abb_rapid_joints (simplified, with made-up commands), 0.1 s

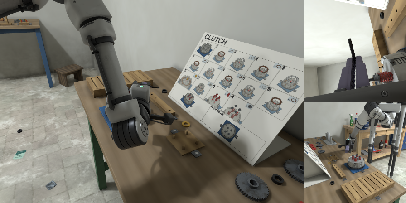R joints 19 114 140 118 -43 -115 -63, 679 -282 125, 98 20 0, 0 1 -100, 5. Torso joints 613. Base. Camera 171 -459 392, 83 25 -51, 31 -95 5
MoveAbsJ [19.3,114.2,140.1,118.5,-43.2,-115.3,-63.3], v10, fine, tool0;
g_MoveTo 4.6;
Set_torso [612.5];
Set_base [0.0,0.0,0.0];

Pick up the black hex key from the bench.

MoveAbsJ [19.2,114.2,140.0,118.5,-43.2,-115.1,-63.5], v10, fine, tool0;
g_MoveTo 19.6;
Set_base [0.3,0.0,0.0];
